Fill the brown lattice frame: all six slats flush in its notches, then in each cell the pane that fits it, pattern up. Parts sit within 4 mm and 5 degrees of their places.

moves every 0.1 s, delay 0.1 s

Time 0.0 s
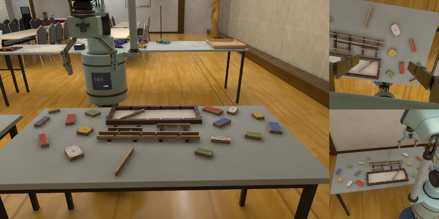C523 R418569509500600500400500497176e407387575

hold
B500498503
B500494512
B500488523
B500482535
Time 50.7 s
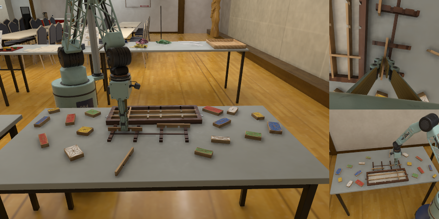C523 R449634511500600500499500400007e405457570

hold
hold
R500494500
R500488500
R500481500
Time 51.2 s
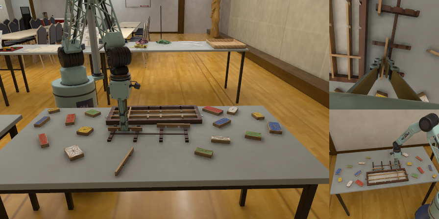C523 R449634511500600500499500400007e405457570

R501480501500499500500
R504485507500493500500
R509493514500485501500
R514497523500476501500
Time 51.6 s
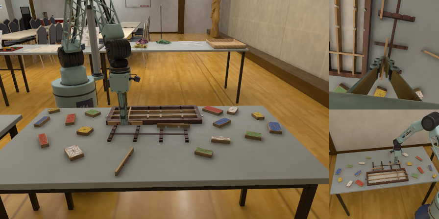C523 R450626513501600500504500400007e402453575

R518498528501471501500
R518499530501469500500
R518500530501468499500
R519500530502468499500
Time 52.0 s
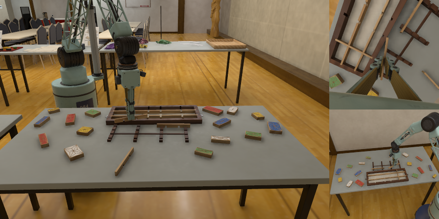C523 R458625526499600499549500413007e408450584

R519501530502468501500
R518502530503468502500
R518502531503468503500
R518503530504469504500
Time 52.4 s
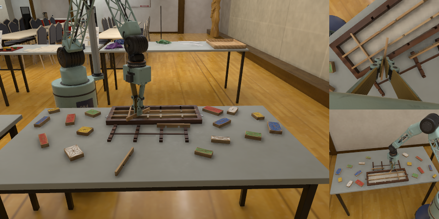C523 R465625537497600500581502442007e412450589

R519504530503469504500
R517504526502472504500
R514504522501477503500
R509505515501484502500
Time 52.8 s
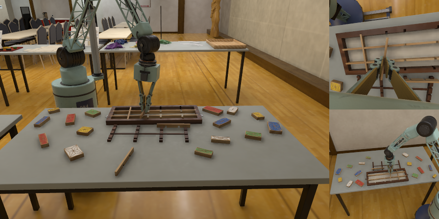C523 R474627551490599500599510489007e423452597

R505504509501490501500
R503502504
R501500501501499499500
hold
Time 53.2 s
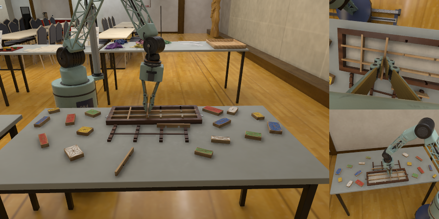C523 R476628555488599499599512502007e425453598

hold
hold
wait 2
R500501500
R500503500
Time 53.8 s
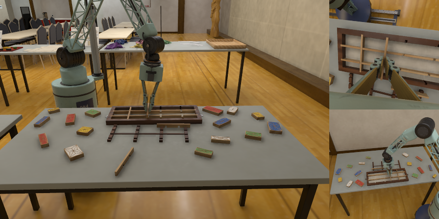C523 R476628555489599500599511502007e424453598

R500505500
R500504502
R500502504
R502502503
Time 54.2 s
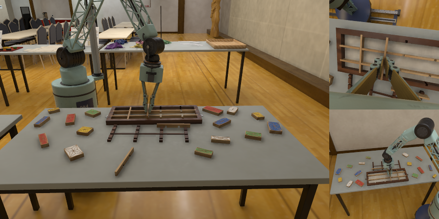C523 R476630555489599500599511503007e425453597

R504502502
R505503501
R503504501500501496500
R501505501500501493500
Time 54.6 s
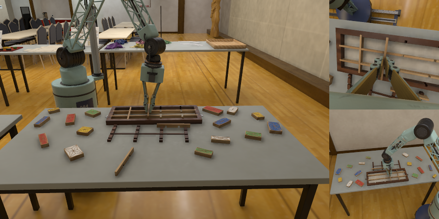C523 R476630555489599500599511503007e425454597

R500506501500500492500
R499506501499500495500
R499504499500500498500
R498502498
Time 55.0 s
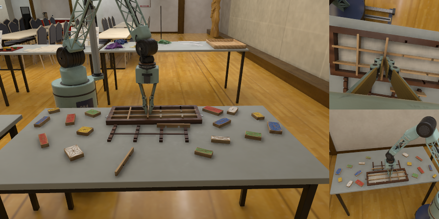C523 R476632555500600499600500503007e421451596

R497502497
R498502498
hold
R500503500
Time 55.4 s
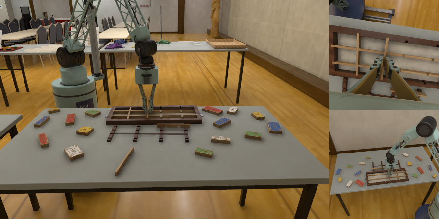C523 R475632555500600500600500503007e421451596

R501504501500500500500
R501505501
R500505500
R500504500
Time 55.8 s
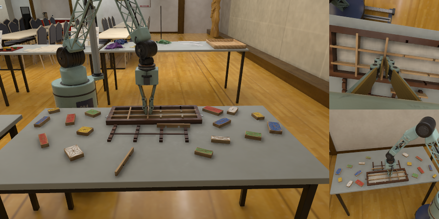C523 R476634555500600500600500503007e422452595

R500502500
hold
hold
R500500500
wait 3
R500500500500500500510
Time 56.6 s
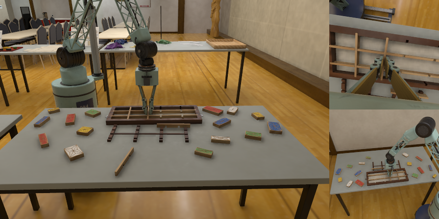C523 R476635555500600500600500503007e422453595

R500500500500500500509
hold
hold
hold
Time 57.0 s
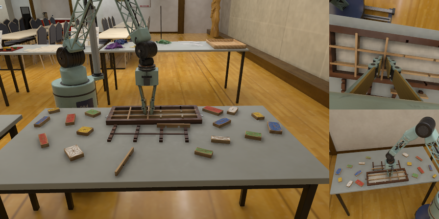C523 R476635555500600500600500503016e422453595

R500498500
R500494500
R500489500
R500484500500500500506
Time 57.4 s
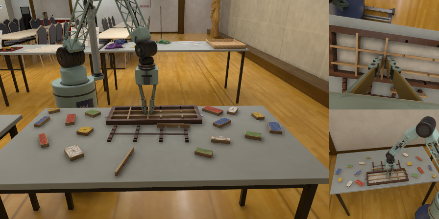C523 R476632555500600500600500503016e421451596

R503485497500505500500
R508489492500512500500
R515494484500520500500
R520495479500527500500
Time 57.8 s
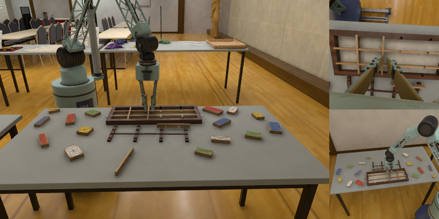C523 R478627552500600499600500490022e419450597

R523496476500531500500
R523498477500532500500
R523500476499532499500
R523500476499532499500
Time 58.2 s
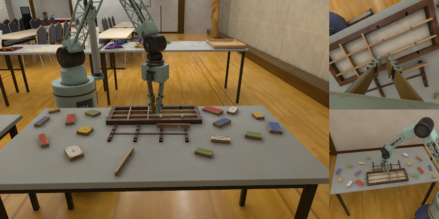C523 R489626541499600500580501441022e425456591

R523500477499532499500
R524501477499532499500
R523501477499531499500
R523502476499531499500
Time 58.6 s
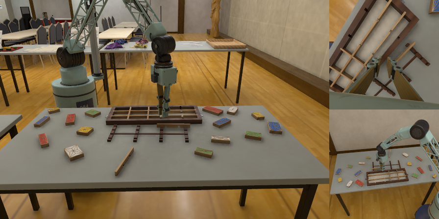C523 R499626531499600501543501410022e430464585

R521504478498530499500
R518506481498526499500
R514506485499519499500
R509505490499512499500
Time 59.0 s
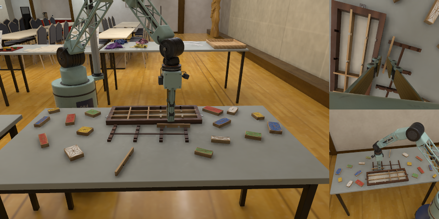C523 R507628522499600501505501400022e435471580

R504503495499507499500
hold
hold
hold
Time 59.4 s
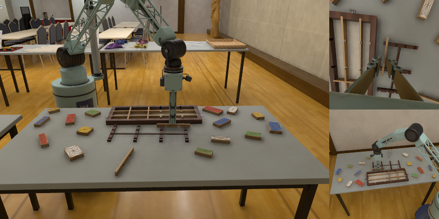C523 R508628521499600500499500400022e436472580

R501500500
hold
hold
hold
R501505499
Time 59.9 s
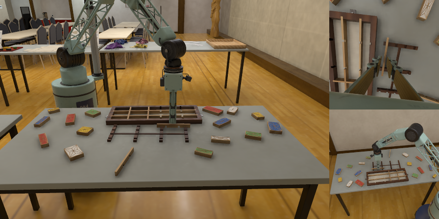C523 R509628521500600500499500400022e436472580

R501510498
R501513498
R500511499
R500508500
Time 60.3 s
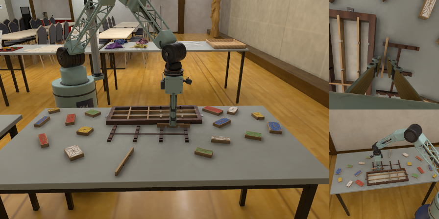C523 R509633520499600500499500400022e437475578

R500505500
R500502500
R500501500
hold
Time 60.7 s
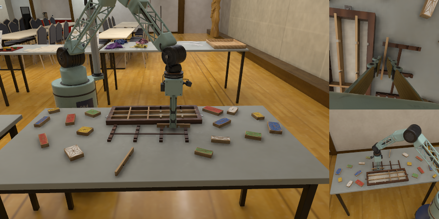C523 R509634520500600500499500400022e438475578

R500500500500500500478
hold
hold
hold
hold
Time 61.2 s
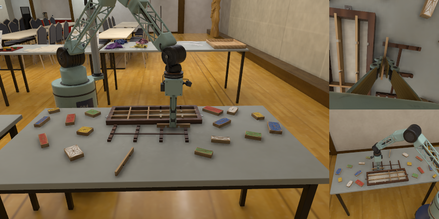C523 R509634520500600500499500400007e438475578

hold
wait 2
R500495500
R500488500
R500481500
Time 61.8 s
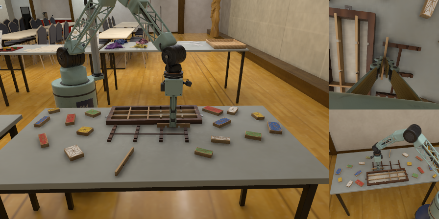C523 R509633520500600500499500400007e437474579

R500479501500499500500
R497485506500493500500
R495492512500485500500
R492497518500477500500
